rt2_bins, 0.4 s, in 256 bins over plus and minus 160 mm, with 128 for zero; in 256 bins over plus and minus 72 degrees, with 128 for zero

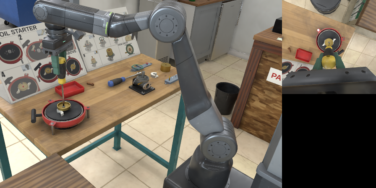R 583 264 227, 1 0 -100, -41 91 -1, 31. Base. Camera -216 750 669, 56 -66 -50, -73 -68 8

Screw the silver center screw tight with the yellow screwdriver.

0 128 126 128 129 128 87 204 128 128 128
